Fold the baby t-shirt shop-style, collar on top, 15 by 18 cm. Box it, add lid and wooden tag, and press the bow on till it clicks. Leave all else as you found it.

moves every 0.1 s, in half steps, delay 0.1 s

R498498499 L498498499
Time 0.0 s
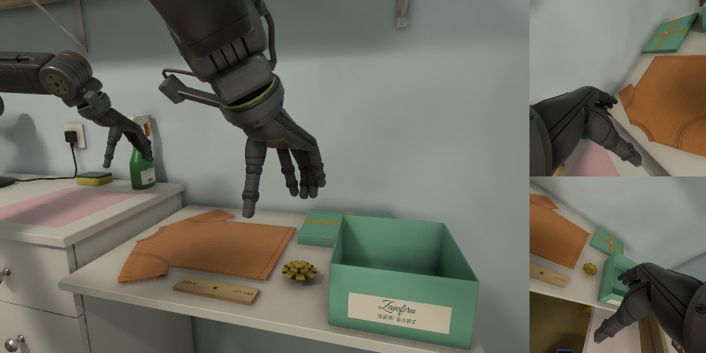C513 R502528347500600500562500578080t513490603i518589604m503590605r489590602l476588586e477471255 L424529429500600500438500422081t513510603i518411604m503410605r489410602l476412586e333483413

R499498498
R505496491502502501500
R513494481504506501500
R523492467506510502500e496512470
R531490454508516502500
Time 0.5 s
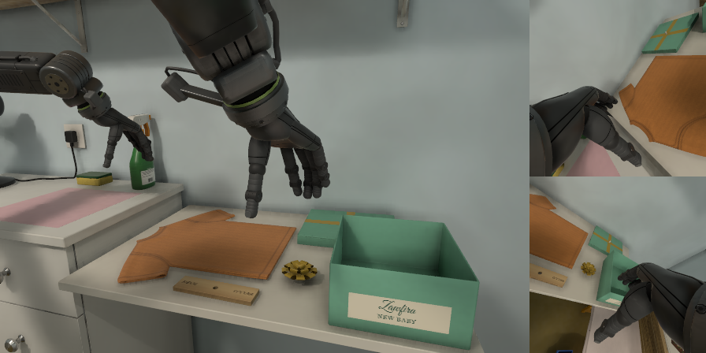C513 R504528345499600502564499577080t513490603i518589604m503590605r489590602l476588586e477472252 L424529429500600500438500422081t513510603i518411604m503410605r489410602l476412586e333483413

R538492442509520505500
R541496434513522506500e494540438
R542504430516522509500e495552434
R537514431517522513500e497566433
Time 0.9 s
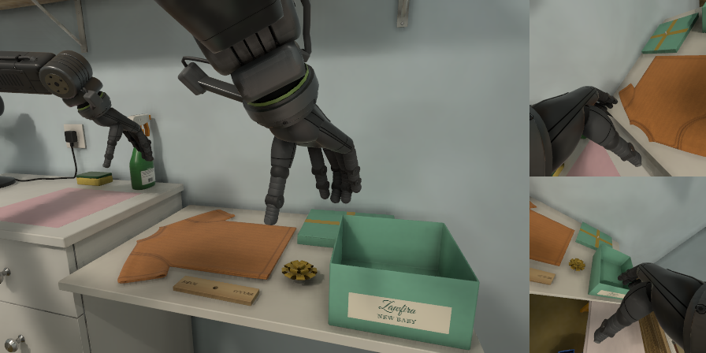C513 R511527335496599510573496568080t513490603i518589604m503590605r489590602l476588586e476479241 L424529429500600500438500422081t513510603i518411604m503410605r489410602l476412586e333483413

R529524439518518517500e502582438
R516534455520514520500e508594448
R504544476519508522500e514602462
R489550501518502524500e524608482
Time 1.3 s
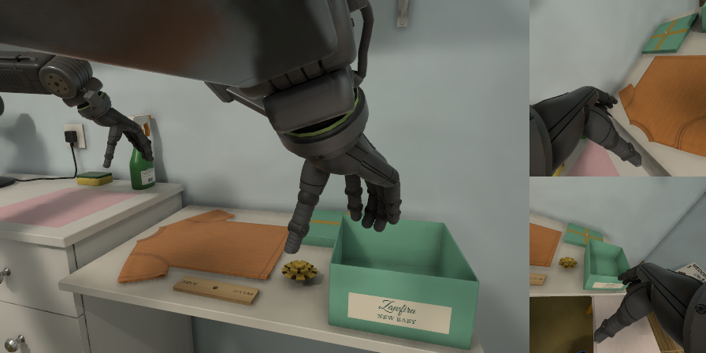C513 R515531327488597521579496561080t513490603i518589604m503590605r489590602l476588586e476490233 L424529429500600500438500422081t513510603i518411604m503410605r489410602l476412586e333483413

R474552528517494523500e533612501
R458546557515486521500e545610525
R441538579512476516500
R428526599510470511500e554580570 Le500500500
